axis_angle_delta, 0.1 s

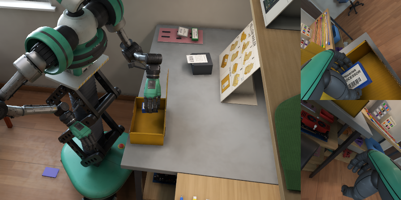R 157 -228 745, 19 -9 -98, 98 -8 19, 40, tips 15 19 124, 21 75 125, 4 75 126, -13 75 122, -27 77 109. L 385 -18 936, 1 1 -100, -39 92 0, 53, tips 15 -12 124, 21 -80 125, 4 -79 125, -13 -78 121, -27 -76 109. Base. Camera 892 -953 2000, -34 63 -70, 89 47 -1

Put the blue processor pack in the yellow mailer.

right position: 0.0 0.0 0.0; rotation: 0.77 0.63 0.06 0.1; gripper: 4.0; thumb: 0.0 0.1 0.0; little: 0.0 0.0 0.0
left position: 0.0 0.0 -5.4; rotation: -0.99 0.17 0.00 0.2; gripper: 3.8; thumb: 0.0 -1.8 -0.3; index: 0.0 1.0 -0.1; middle: 0.0 0.6 -0.1; ring: 0.1 0.2 0.0; little: 0.0 0.0 0.0
base: 0.0 0.0 0.0
